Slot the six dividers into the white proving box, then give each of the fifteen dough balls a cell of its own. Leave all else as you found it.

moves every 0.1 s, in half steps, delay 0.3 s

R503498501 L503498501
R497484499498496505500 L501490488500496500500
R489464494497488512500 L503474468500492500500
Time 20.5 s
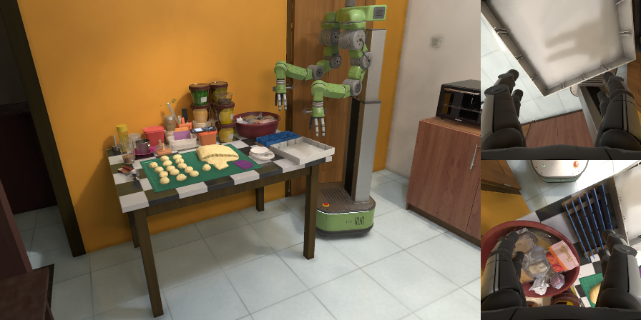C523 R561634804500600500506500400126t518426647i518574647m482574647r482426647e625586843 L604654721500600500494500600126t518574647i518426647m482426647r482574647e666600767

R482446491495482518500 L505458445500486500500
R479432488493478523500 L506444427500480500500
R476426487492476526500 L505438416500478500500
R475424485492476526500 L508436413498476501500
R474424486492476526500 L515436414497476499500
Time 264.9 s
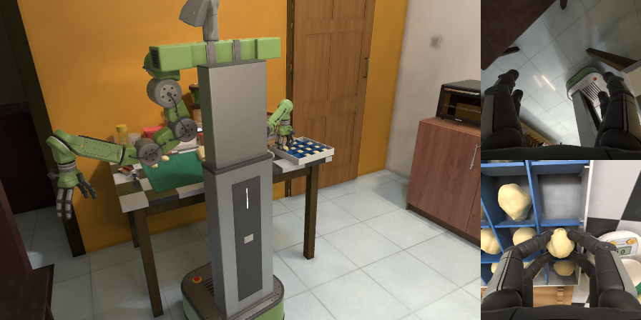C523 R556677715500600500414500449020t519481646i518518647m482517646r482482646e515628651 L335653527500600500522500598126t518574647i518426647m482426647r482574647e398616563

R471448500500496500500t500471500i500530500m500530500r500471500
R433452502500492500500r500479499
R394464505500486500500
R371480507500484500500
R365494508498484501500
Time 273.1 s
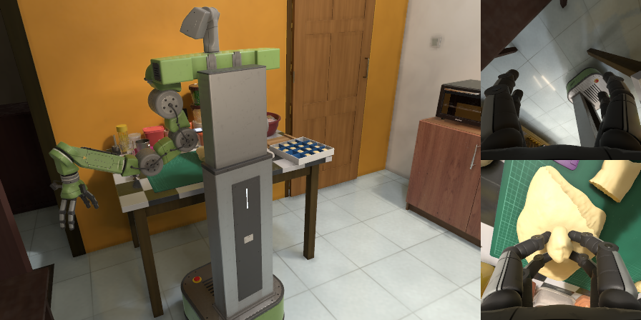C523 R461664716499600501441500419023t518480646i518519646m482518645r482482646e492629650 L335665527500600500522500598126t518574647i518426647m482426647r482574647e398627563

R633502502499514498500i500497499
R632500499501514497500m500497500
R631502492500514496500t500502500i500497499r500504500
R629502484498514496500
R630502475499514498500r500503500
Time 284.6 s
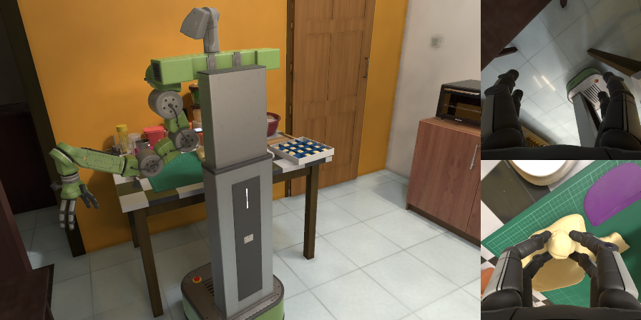C523 R482664715498600501489500401025t519479646i518520647m482520647r482479647e499625643 L335665527500600500522500598126t518574647i518426647m482426647r482574647e397628563

R631500483501534497500
R630502475499534498500
R627502465499534498500
R623502456499534498500
R620502445499534498500
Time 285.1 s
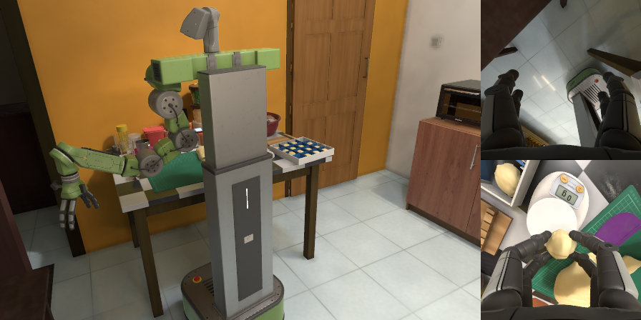C523 R516664715499600501459500409025t519479646i518520647m482520647r482479647e504624643 L335665527500600500522500598126t518574647i518426647m482426647r482574647e397628563

R616502435499534498500
R610506429498532496500
R606510429498532496500e516498492
R593518435499530498500
R581524443499528498500
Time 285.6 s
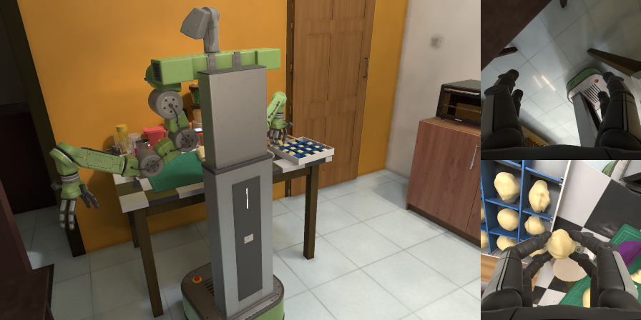C523 R548664703499600501433500426025t519479646i518520647m482520647r482479647e509624641 L335665527500600500522500598126t518574647i518426647m482426647r482574647e397628563

R561522456499520498500
R543516469497514499500
R521510484
R508502494499502498500
hold
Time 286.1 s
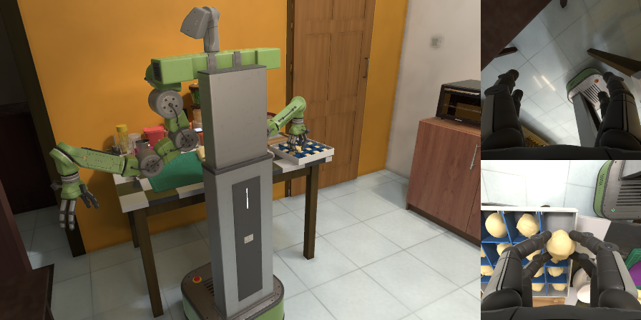C523 R571668687500600501416500445025t519479646i518520647m482520647r482479647e514625640 L335665527500600500522500598126t518574647i518426647m482426647r482574647e397628563

hold
hold
hold
hold
R498502501
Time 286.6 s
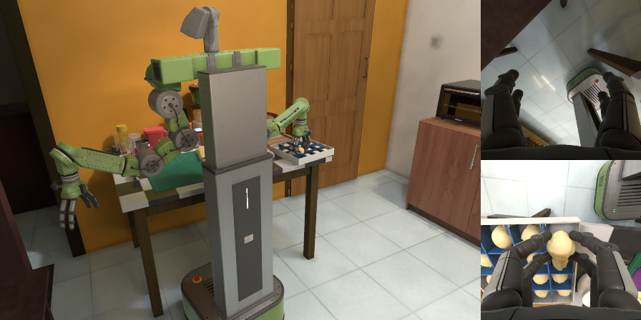C523 R574669685500600500415500448025t519479646i518520647m482520647r482479647e515626640 L335665527500600500522500598126t518574647i518426647m482426647r482574647e397628563

hold
R500500500
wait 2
R499510503
R498522505
R498526505
R499524503
